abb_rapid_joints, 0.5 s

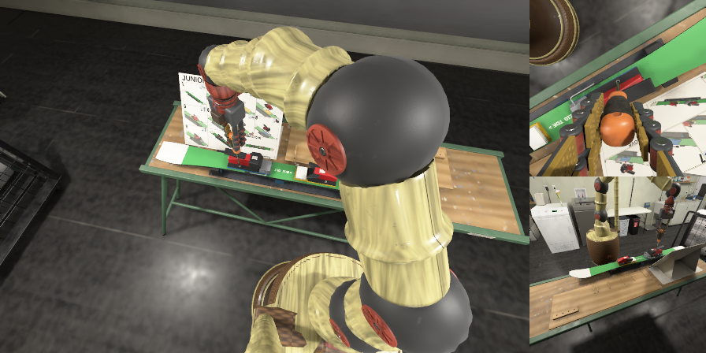R joints -40 9 26 87 -1 59 -109, 476 365 250, 1 -1 -100, 51 86 -1, 31. Torso joints 254. Base. Camera 40 205 867, 46 6 -89, 14 -99 0
MoveAbsJ [-39.7,8.8,25.7,86.7,-1.1,58.6,-108.7], vmax, fine, tool0;
g_MoveTo 31.0;
Set_torso [254.1];
Set_base [0.0,0.0,0.0];

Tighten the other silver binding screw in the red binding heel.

MoveAbsJ [-39.5,9.7,25.6,85.9,-0.7,59.3,-60.2], vmax, fine, tool0;
g_MoveTo 21.7;
Set_base [-0.2,0.2,0.0];
